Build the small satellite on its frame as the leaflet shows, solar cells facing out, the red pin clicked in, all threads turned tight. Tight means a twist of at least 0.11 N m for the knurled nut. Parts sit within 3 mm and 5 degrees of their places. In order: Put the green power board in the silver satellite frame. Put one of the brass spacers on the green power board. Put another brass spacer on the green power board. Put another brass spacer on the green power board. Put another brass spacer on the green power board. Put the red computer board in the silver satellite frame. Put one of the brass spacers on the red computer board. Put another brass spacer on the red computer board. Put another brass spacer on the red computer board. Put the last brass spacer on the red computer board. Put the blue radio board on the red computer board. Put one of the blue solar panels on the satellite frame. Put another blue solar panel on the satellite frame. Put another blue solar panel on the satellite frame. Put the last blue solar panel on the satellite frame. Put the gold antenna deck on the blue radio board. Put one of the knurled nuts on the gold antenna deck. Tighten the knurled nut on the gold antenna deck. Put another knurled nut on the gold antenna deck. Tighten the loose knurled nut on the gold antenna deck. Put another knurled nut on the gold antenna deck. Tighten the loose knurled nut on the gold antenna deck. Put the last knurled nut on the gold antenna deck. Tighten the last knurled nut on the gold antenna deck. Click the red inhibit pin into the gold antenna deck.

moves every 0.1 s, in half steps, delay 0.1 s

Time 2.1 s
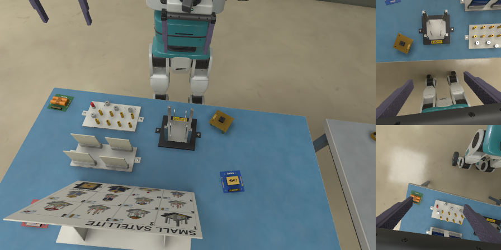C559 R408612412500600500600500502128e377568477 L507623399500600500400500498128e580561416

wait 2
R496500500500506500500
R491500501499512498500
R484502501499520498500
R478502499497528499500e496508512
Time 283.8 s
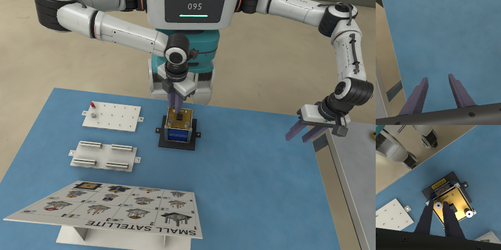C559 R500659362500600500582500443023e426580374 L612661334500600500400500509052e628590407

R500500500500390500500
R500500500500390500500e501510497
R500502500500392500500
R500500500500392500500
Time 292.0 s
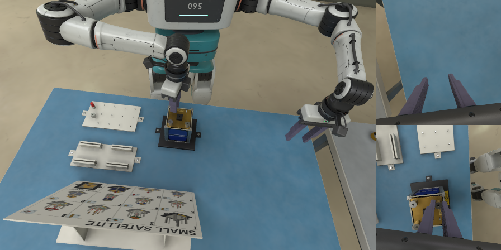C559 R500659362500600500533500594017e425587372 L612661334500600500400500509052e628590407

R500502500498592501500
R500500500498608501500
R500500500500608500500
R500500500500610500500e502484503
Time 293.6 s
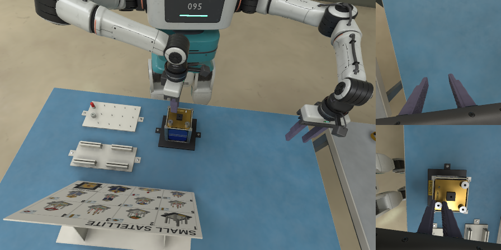C559 R500659362500600500460500408017e428573376 L612661334500600500400500509052e628590407

R500496500500610500500
R500496500500610500500e511472510
R500496500501610502500
R500498500501612502500
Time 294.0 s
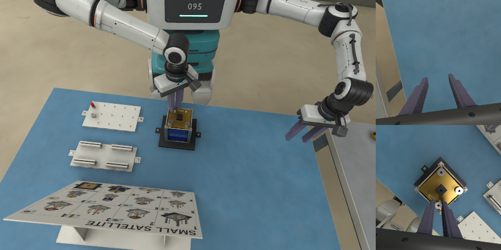C559 R500659362500600500406500466017e430568377 L612661334500600500400500509052e628590407

R500498500498610501500
R498498501498612501500e513470513
R500498500500610500500
R500498500500610500500
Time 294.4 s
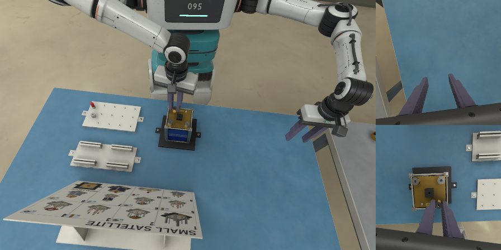C559 R500659362500600500411500545017e432563380 L612661334500600500400500509052e628590407

R500500500500612500500
R500500500500612500500e522466517
R500500500500604500500
R500500500500564500500
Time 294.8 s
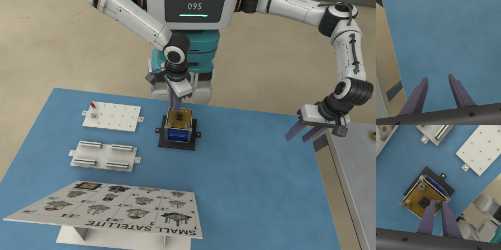C559 R500659362500600500471500596017e437556383 L612661334500600500400500509052e628590407

R500500500500524500500
hold
hold
R500498500500500500511
hold
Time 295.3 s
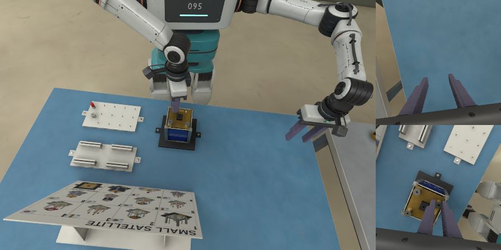C559 R500659362500600500481500598017e437555383 L612661334500600500400500509052e628590407

hold
hold
R500500500
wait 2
R500492500
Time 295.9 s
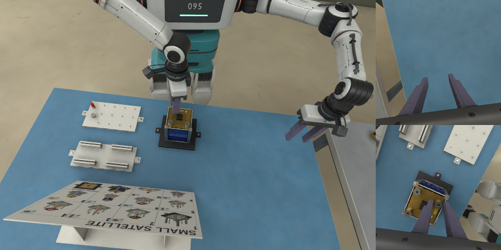C559 R500659362500600500481500598028e437555383 L612661334500600500400500509052e628590407

R497484499500496500500
R484480501500474500500
R467480504500448500500
R444490505500432500500
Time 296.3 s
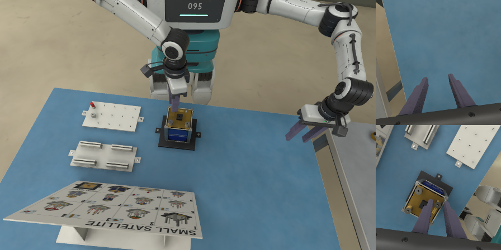C559 R496655362500600500462500593028e432555385 L612661334500600500400500509052e628590407

R426502506500426500500
R413512508501422502500
R405516508501420502500e402548524
R403520507500420500500e397562532
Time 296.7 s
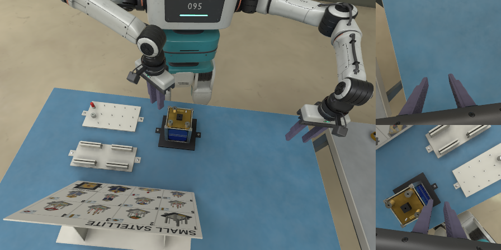C559 R478656364500600500418500557028e412563389 L612661334500600500400500509052e628590407

R401524508500422500500e398574541
R398528510501422502500e406576550
R397530508501420502500e414578559
R398530507498420501500e424578567
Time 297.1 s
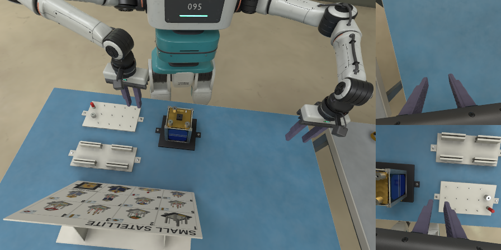C559 R456662365501600500400501501028e390580400 L612661334500600500400500509052e628590407

R397532508498420501500e435566577
R398534507498420501500e445564582
R403536507501420502500e459562573
R405538508501422502500
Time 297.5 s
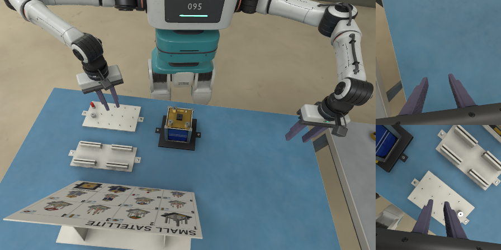C559 R434670367501600500417501444028e378595417 L612661334500600500400500509052e628590407

R410538507499422503500
R422538507498422501500
R437536505500428500500
R460528504501446502500
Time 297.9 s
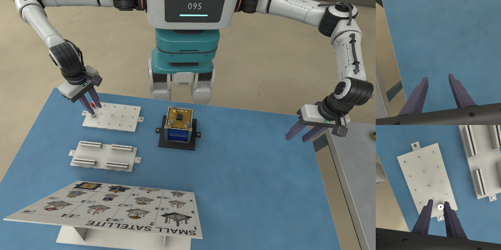C559 R417678369501600500459500409028e374603431 L612661334500600500400500509052e628590407

R481516500499464503500
R494508499498482501500
R498502501500494500500
hold
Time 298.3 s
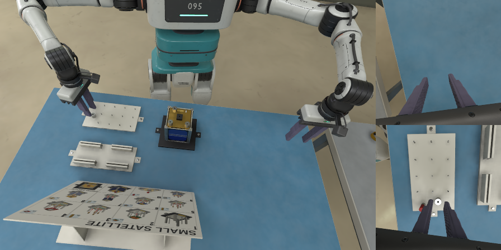C559 R414680369500600500476500403028e374603432 L612661334500600500400500509052e628590407

hold
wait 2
R502512499
R500522500
R500528500
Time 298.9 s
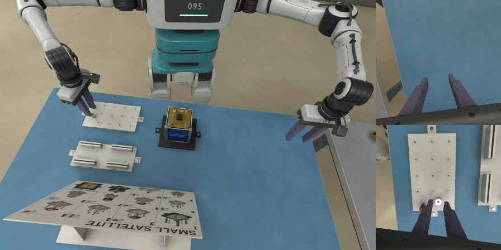C559 R414682369500600500476500403028e374603431 L612661334500600500400500509052e628590407

R500526500
R500522500
R500516500
R500508500
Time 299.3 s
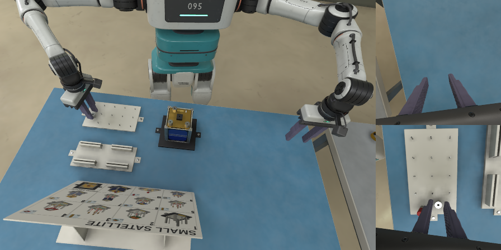C559 R414687369500600500475500403028e374603430 L612661334500600500400500509052e628590407

hold
hold
R500500500500500500473
hold
hold
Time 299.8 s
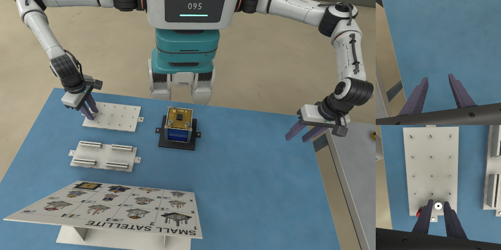C559 R414688369500600500475500403028e374603430 L612661334500600500400500509052e628590407

hold
hold
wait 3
R502488499500490500500
R509476499500478500500
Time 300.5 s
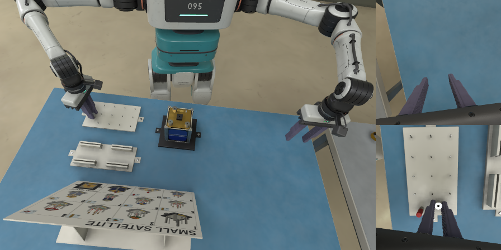C559 R414688369500600500476500403017e374603430 L612661334500600500400500509052e628590407

R529464498500460500500
R550458497500440500500
R571452493500430500500
R583450493500426500500
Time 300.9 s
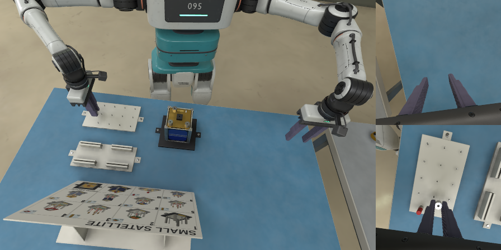C559 R422679368500600500512500401017e375600424 L612661334500600500400500509052e628590407

R588452494502426499500
R592454492502428499500e533456425
R593456491499430498500
R595458492499432498500
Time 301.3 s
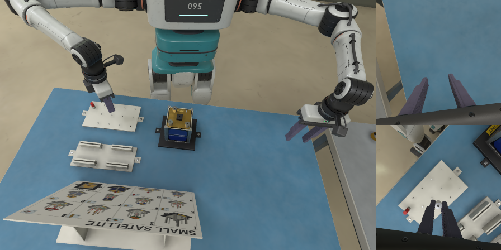C559 R442669366499600500563500422017e383592408 L612661334500600500400500509052e628590407

R596460494502432499500
R596462491502432499500
R596464491501432497500e565462435
R597466493499430498500e573462440
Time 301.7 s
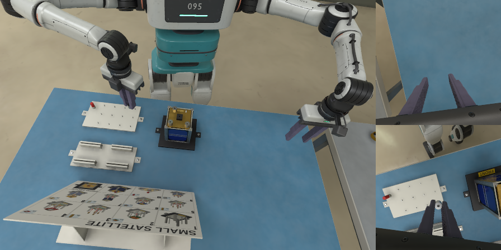C559 R463660365500600501593501464017e396583392 L612661334500600500400500509052e628590407

R596468491499430498500e575472443
R598470490500430500500e582476446
R598474490500428500500
R596478491499426498500
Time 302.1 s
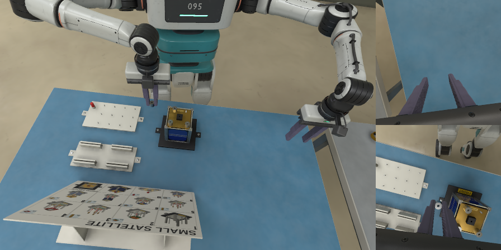C559 R484653363499600501599501516017e415577380 L612661334500600500400500509052e628590407

R592484492501426497500
R586492493501426497500
R575506495499428498500e569508475
R561516495499434498500e558508483
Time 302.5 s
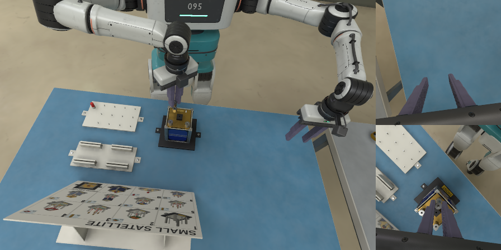C559 R504651361500600501575500566017e432578372 L612661334500600500400500509052e628590407

R537522495499450498500
R515522498499468498500
R503514498500484500500
R500504500500496500500
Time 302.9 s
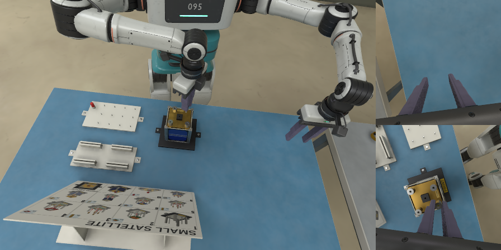C559 R511655361500600501549500587017e437581371 L612661334500600500400500509052e628590407

hold
hold
hold
R500504500
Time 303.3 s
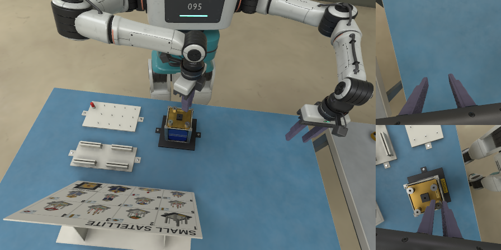C559 R511655361500600500549500587017e436581371 L612661334500600500400500509052e628590407

R500508500
R501510502
R501510502
R500510500
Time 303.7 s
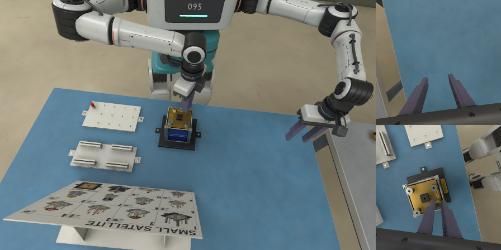C559 R511657361500600500549500587017e437582370 L612661334500600500400500509052e628590407

R500510500
R498510501
R498508501
R500504500
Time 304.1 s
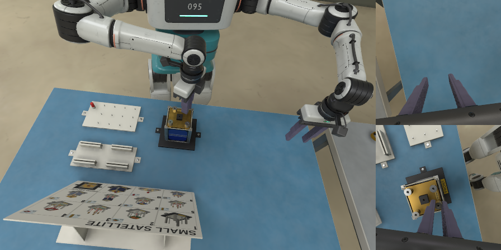C559 R511659361500600500549500587017e436583370 L612661334500600500400500509052e628590407

hold
hold
R500502500500544500500
R500502500500588500500
R500502500500606500500e505482504
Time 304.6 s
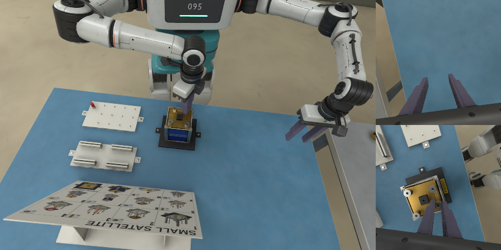C559 R511659361500600500567500574017e437582370 L612661334500600500400500509052e628590407

R500502500500606500500
R500502500500606500500
R500502500500606500500
R500502500500606500500e506480506
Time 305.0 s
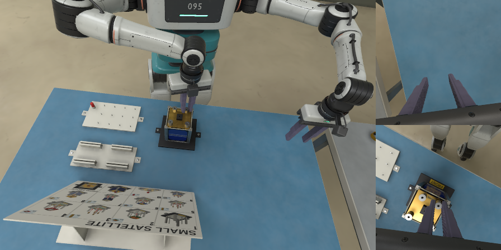C559 R511659361500600500600500504017e437579371 L612661334500600500400500509052e628590407

R500502500500606500500
R500502500500606500500
R500502500500606500500e509480506
R500502500500606500500
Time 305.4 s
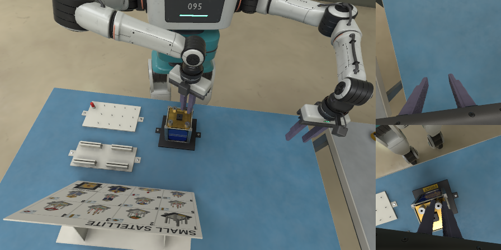C559 R511659361500600500573500431017e438574373 L612661334500600500400500509052e628590407

R500502500500606500500
R500502500500604500500e508476509
R500502500500604500500
R500502500500606500500
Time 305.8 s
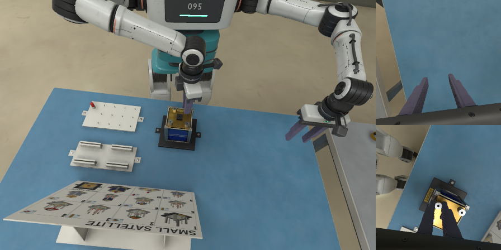C559 R511659361500600500502500400017e440569374 L612661334500600500400500509052e628590407

R498502501500606500500e512474511
R498502501500606500500
R498502501500606500500
R500502500500606500500
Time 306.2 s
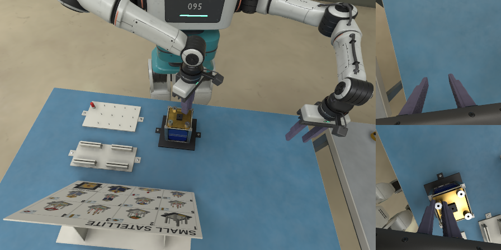C559 R511659361500600499430500429017e442564377 L612661334500600500400500509052e628590407

R500502500500606500500e520470516
R500502500500606500500
R498502501500606500500
R498502501500606500500
